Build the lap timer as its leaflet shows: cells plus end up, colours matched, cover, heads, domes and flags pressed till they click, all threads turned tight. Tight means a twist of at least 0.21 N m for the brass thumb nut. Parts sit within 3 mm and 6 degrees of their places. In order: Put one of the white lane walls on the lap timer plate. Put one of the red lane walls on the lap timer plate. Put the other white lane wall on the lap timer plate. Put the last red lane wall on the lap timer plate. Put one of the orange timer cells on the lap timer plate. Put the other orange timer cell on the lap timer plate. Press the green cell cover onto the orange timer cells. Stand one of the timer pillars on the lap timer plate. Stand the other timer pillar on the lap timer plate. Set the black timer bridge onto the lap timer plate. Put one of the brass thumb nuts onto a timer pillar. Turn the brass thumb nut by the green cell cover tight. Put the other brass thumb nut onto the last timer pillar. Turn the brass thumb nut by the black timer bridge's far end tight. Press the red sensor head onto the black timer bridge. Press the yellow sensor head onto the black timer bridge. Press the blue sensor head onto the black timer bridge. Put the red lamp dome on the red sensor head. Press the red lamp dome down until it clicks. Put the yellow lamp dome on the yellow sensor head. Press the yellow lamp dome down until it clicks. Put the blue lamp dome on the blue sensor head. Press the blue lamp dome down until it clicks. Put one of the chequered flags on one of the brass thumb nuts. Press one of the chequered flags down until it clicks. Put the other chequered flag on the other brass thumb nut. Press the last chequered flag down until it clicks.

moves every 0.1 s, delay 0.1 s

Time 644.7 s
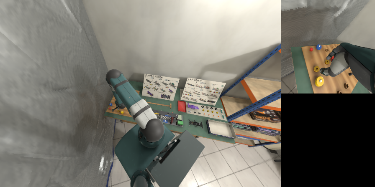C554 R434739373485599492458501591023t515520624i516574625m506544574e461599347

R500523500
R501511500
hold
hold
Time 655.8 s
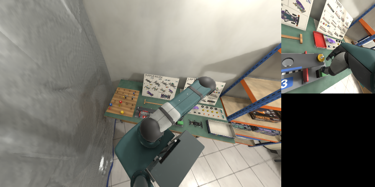C554 R598732344500600501583500556016t516525624i515568625m507544574e580592328

R488500523500493500500
R481499523501492500500
R480500524501493500500t510504501
R477501509501495500500t511510500
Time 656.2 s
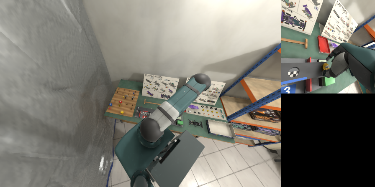C554 R594732354500600500577500564025t510516625i515569626m507544574e576591333

R475502486500498500500
R491500477500503500500t500502500
R510500478501507500500t498499500
R518501476500509500500
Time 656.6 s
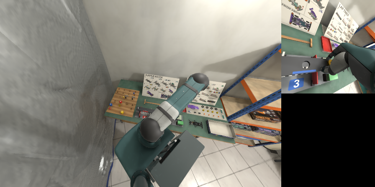C554 R588732349500600500577499564016t517526625i516570626m507544574e575592334

R521501473499509501500
R525500488i499491499
R526498512
R508499523500497500500i500499500
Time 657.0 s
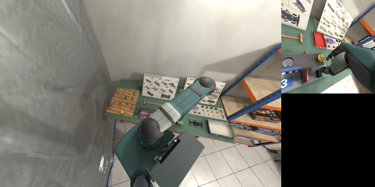C554 R598732344500600500583500556017t515524625i515569626m507544574e580592328

R488500523500493500500
R481500523500492500500i500501500
R481500524501492499500t510504500
R477500508501495499500t511510500
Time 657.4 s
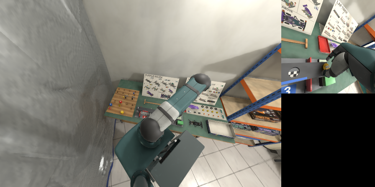C554 R594732354500600500577500564025t510517625i515569626m507544574e576591333

R474501486t505507499
R491501477500503501500t500502500
R511501478500507501500t498499500
R519501477500509500500
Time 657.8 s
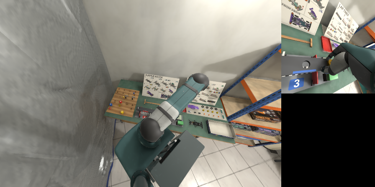C554 R588732349500600500577500564016t517526624i516570626m507544574e575592334

R521501473500509500500i499495499
R525500488i499491499
R526498512i500496499
R508499523499496500500i500499500
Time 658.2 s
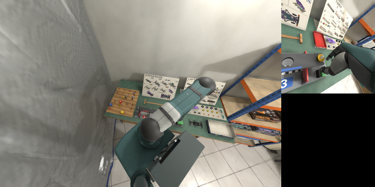C554 R598733344500600501583499556017t515524624i515569625m507544574e580592328

R488500523499493500500
R481500523500492500500
R480500524501493500500t510504500
R477500509501495500500t511510500
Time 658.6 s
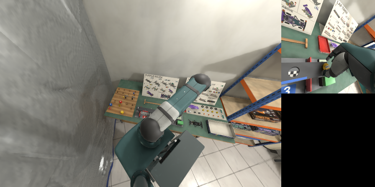C554 R594732354500600500576500564024t510517625i515569626m507544574e576592333

R475501486500499500500t504507500
R491501477500503500500t500502500
R510500478500507500500t498499500
R519500477500509500500
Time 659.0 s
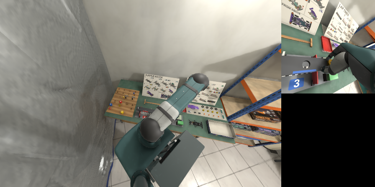C554 R588733349500600500577500564016t517526625i516570626m507544574e575592334

R521501473500509500500
R525500488500506501500i499491499
R526499512500501500500
R509499523499496500500i500499500
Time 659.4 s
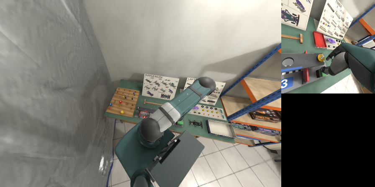C554 R599733346500600501583500556016t515524625i515568626m507544574e580592328

R488500523499493500500i500501500
R481499523500492500500
R480499523501493500500t510504500
R477501508501495499500t511510500
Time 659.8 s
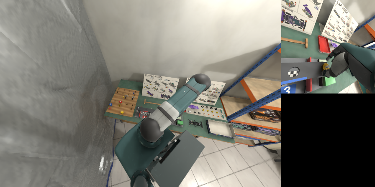C554 R594732354500600500576500564025t510516625i515569626m507544574e576592333

R474502487500498500500t505507499
R491500478500503500500t500502500
R510500478501507500500t498499500
R519501476500509500500
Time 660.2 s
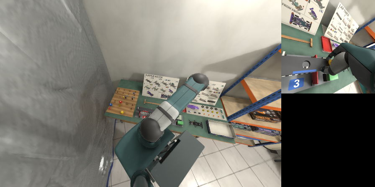C554 R588733349501600500577499564016t517526624i516570626m507544574e575592334

R521501473499509501500i499495499
R525500489500506501500i499490498
R527498512500501500500i500495499
R509499523499496500500i500499500
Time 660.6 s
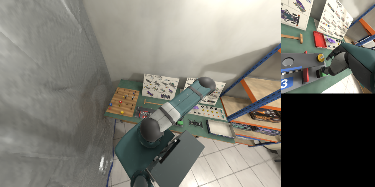C554 R598733344500600501583500556017t515524624i515568625m507544574e580592328

R488500523500493500500
R480500523500492500500i500501500
R480500523501493500500t510504500
R477501508501496499500t512510500
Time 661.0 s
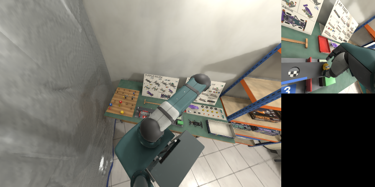C554 R593733354500600500576500565025t510516625i515569625m507544574e576592333

R473502488500498500500
R481500485t500502500
Rt498499500
R498500500
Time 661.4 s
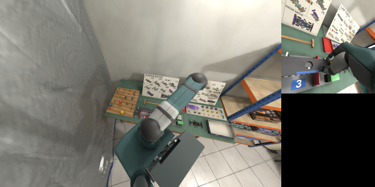C554 R585733351500600500575500567016t517526624i515569625m507544574e574593336

Rt499499500
R502500499
R509500492500503500500
R518500484500507500500
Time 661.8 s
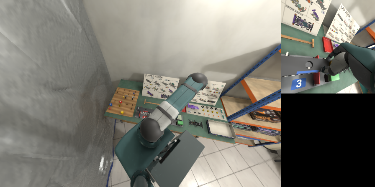C554 R586733350500600500575500566017t516524624i515569625m507544574e574593335

R521500477500509500500
R522500473500509500500
R525500488500506500500i499491499
R526499511500501500500
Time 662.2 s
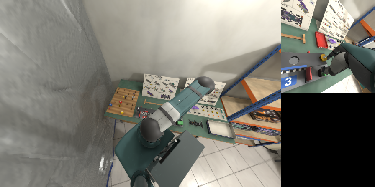C554 R594733342500600500582500557018t516524624i515571625m507544574e579593328

R508499522499496500500i500499500
R488499523499493500500
R480499523500492500500
R480500524501493500500t509504500
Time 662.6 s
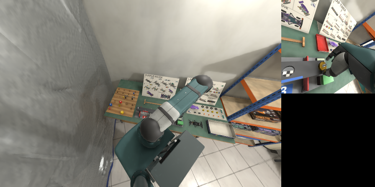C554 R595733351500600499578501562023t506518624i515569625m507544574e577592330

R480501511501496500500t510510499
R479501490t504507499
R492500478500503500500t500501500
R508500476500506500500
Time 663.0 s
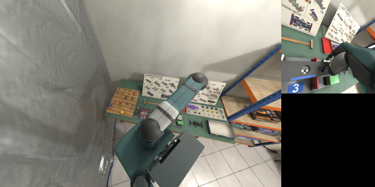C554 R587733351500600500575500566015t517526624i515569625m507544574e574592334

R516501475500508500500
R520501473500509500500
R524500489500506500500i499492499
R525498512500501500500
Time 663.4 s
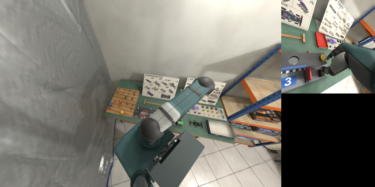C554 R594733342500600500582500557017t516525624i515570625m507544574e579593328

R508499522499496500500i500499500
R488500522499493500500
R480499523500492500500
R480499524501493500500
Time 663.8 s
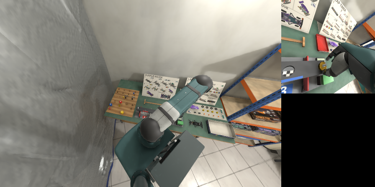C554 R595733351500600499578501562022t506519624i515569625m507544574e577592330

R480501510501496500500t511509500
R479502490t504506499
R492500479501503500500t500502500
R508500476501506500500t498500500
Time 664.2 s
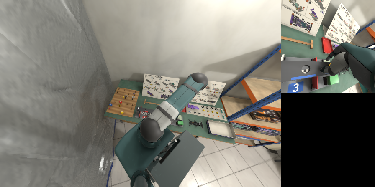C554 R587733351500600500575500566016t517525624i515569625m507544574e574592334

R517501475500508500500
R520501473499509501500
R524500489i500492499
R526498512
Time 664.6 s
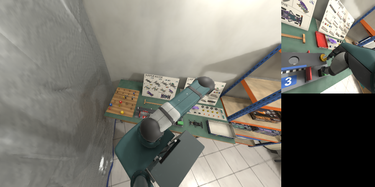C554 R594733342500600500582500557017t515525624i515570626m507544574e579593328

R507499522500497500500i500499500
R487500522500493499500i500501500
R480500523500492499500
R480499524500492500500t511502501
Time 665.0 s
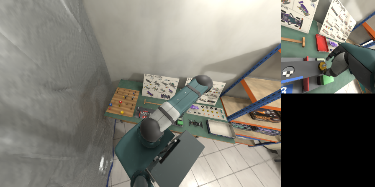C554 R595733351500600500578500562021t504520624i515569625m507544574e577592330

R479500511t514508500
R479502490t508508499
R493501478501503500500t501502500
R508500476501506500500t498500500
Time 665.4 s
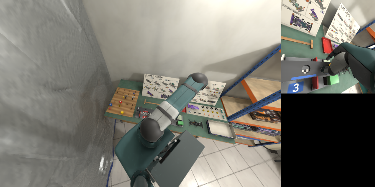C554 R587733351500600500575500566016t518526624i515569625m507544574e574592334

R516500475500508500500t497499500
R521500473499509500500i499497500
R527499487500506501500i499491499
R527498510i499495499
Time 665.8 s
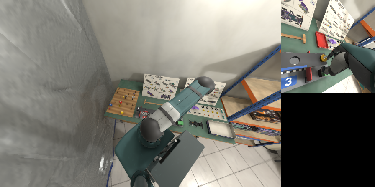C554 R594733342500600500582500557017t516525624i516571626m507544574e579593328

R507499522500497500500i499499499
R487500523499493500500i499501500
R481500523500492500500
R480500524501492500500t511503501
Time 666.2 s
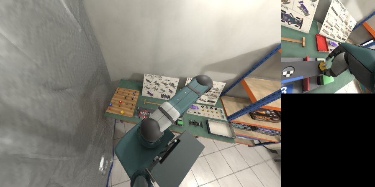C554 R595733351500600499578501562022t504519624i515569625m507544574e577592330

R476500509501495499500t515510500
R475501487500499500500
R490501476500503500500t500502500
R506500477500506500500
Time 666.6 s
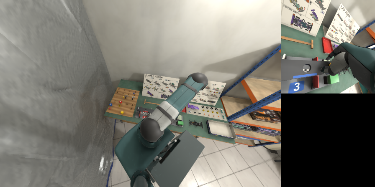C554 R587733350500600500575500566016t518525624i515569625m507544574e574592334

R508500488t498499500
R506501493i498499500
R506500492500502500500
Ri497499500
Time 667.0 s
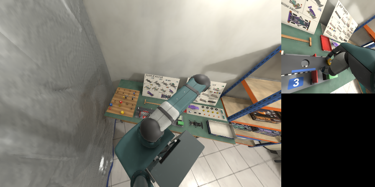C554 R588733347501600500577500563017t516525624i519569626m507544574e576593331

R506501495i495499499
R510500503500501501500
R513499510500500501500i495499499
R508499514500498500500i495502500
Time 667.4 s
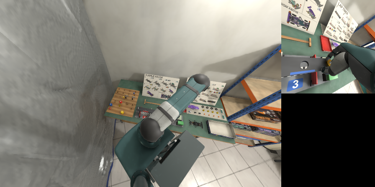C554 R590733349500600500577500563016t516525624i516567625m507544574e576593332

R496500513500496500500i498501500
R489500504i500501500
R487500492
R498500483500503500500
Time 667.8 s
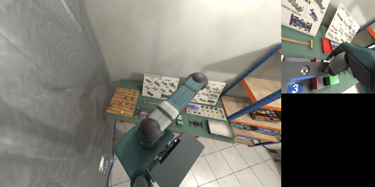C554 R588733352500600500575500566016t516525624i515569625m507544574e574592334

R509501481500505500500
R509501488500504500500
R504500492i499497500
Ri499495500
